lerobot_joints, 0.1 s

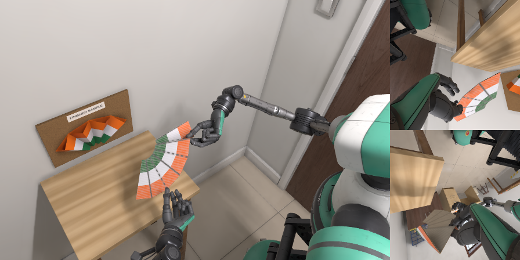R joints 47 37 -28 100 -78 69 7, 555 -48 255, 60 80 2, -60 47 -65, 0, tips 14 41 124, 23 50 125, 6 51 125, -10 43 56, -22 42 50. L joints 23 50 -17 107 -69 56 -27, 526 134 192, 60 -77 22, 32 48 82, 27, tips 15 -26 125, 24 -69 125, 6 -69 126, -10 -40 66, -21 -40 59. Torso joints 234. Base. Camera 292 558 1002, 26 -63 -73, -90 -44 6
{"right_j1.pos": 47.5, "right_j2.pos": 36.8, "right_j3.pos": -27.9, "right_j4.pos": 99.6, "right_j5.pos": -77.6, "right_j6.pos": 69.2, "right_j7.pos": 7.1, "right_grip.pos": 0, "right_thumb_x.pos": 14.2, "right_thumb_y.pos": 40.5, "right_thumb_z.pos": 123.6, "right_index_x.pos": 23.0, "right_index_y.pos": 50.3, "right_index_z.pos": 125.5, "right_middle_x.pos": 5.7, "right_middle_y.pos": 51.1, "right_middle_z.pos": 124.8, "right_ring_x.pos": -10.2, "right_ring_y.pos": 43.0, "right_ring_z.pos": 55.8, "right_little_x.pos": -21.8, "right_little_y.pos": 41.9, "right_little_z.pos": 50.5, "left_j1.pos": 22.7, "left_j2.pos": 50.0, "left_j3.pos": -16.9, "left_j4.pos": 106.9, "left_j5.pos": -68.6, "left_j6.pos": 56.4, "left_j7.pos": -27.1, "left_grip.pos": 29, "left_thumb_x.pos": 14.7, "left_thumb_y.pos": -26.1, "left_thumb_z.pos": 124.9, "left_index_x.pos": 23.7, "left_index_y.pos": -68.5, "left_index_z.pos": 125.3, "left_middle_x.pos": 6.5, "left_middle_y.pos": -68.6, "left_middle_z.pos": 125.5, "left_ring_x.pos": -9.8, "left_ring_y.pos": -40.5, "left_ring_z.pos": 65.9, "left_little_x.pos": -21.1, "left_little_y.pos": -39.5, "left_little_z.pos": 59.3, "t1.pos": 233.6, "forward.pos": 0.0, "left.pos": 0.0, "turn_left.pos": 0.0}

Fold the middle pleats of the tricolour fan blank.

{"right_j1.pos": 47.4, "right_j2.pos": 36.8, "right_j3.pos": -27.9, "right_j4.pos": 99.6, "right_j5.pos": -77.6, "right_j6.pos": 69.2, "right_j7.pos": 7.1, "right_grip.pos": 0, "right_thumb_x.pos": 19.7, "right_thumb_y.pos": 73.8, "right_thumb_z.pos": 105.3, "right_index_x.pos": 18.3, "right_index_y.pos": 31.2, "right_index_z.pos": 115.6, "right_middle_x.pos": 4.9, "right_middle_y.pos": 36.9, "right_middle_z.pos": 116.6, "right_ring_x.pos": -10.4, "right_ring_y.pos": 43.2, "right_ring_z.pos": 55.5, "right_little_x.pos": -21.4, "right_little_y.pos": 41.9, "right_little_z.pos": 50.5, "left_j1.pos": 26.7, "left_j2.pos": 46.2, "left_j3.pos": -20.3, "left_j4.pos": 105.0, "left_j5.pos": -71.1, "left_j6.pos": 54.9, "left_j7.pos": -26.5, "left_grip.pos": 19, "left_thumb_x.pos": 14.7, "left_thumb_y.pos": -32.1, "left_thumb_z.pos": 124.9, "left_index_x.pos": 23.7, "left_index_y.pos": -63.5, "left_index_z.pos": 125.3, "left_middle_x.pos": 6.5, "left_middle_y.pos": -62.6, "left_middle_z.pos": 125.5, "left_ring_x.pos": -9.9, "left_ring_y.pos": -40.4, "left_ring_z.pos": 65.2, "left_little_x.pos": -20.9, "left_little_y.pos": -39.6, "left_little_z.pos": 59.4, "t1.pos": 233.6, "forward.pos": 0.1, "left.pos": -0.1, "turn_left.pos": 0.0}
